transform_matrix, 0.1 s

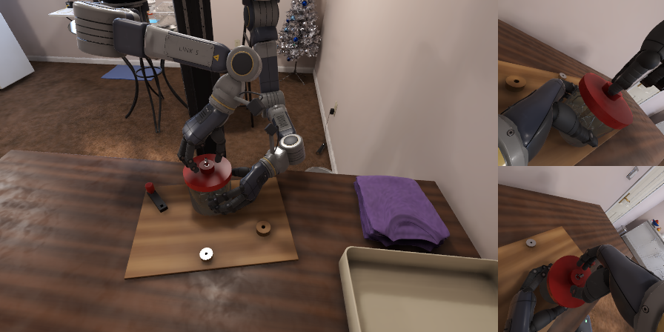R 546 -79 154, 0 0 -100, 19 -98 0, 43, tips 15 18 124, 24 76 125, 6 76 125, -10 40 66, -21 39 59. L 553 -62 64, -32 -90 -30, -94 34 0, 96, tips 15 13 123, 21 -105 124, 4 -103 126, -12 -101 122, -28 -98 106. Base. Camera 1004 -111 556, -70 21 -68, 29 96 0
right matrix: 0.981 0.192 0.000 0.546 0.192 -0.981 -0.003 -0.079 -0.001 0.003 -1.000 0.154; gripper: 0.043; thumb: 0.015 0.018 0.124; index: 0.024 0.076 0.125; middle: 0.006 0.076 0.125; ring: -0.010 0.040 0.066; little: -0.021 0.039 0.059
left matrix: -0.107 -0.940 -0.325 0.553 -0.282 0.342 -0.897 -0.062 0.953 -0.004 -0.301 0.064; gripper: 0.096; thumb: 0.015 0.013 0.123; index: 0.021 -0.105 0.124; middle: 0.004 -0.103 0.126; ring: -0.012 -0.101 0.122; little: -0.028 -0.098 0.106
base: 0.000 0.000 0.000

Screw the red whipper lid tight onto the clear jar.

right matrix: 0.808 0.589 -0.006 0.545 0.589 -0.808 0.003 -0.079 -0.003 -0.006 -1.000 0.155; gripper: 0.044; index: 0.024 0.077 0.125; middle: 0.006 0.077 0.125; little: -0.021 0.039 0.060
left matrix: -0.107 -0.940 -0.324 0.552 -0.285 0.341 -0.896 -0.062 0.953 -0.003 -0.304 0.063; gripper: 0.087; thumb: 0.015 -0.035 0.126; index: 0.020 -0.077 0.129; middle: 0.005 -0.086 0.126; ring: -0.012 -0.095 0.123
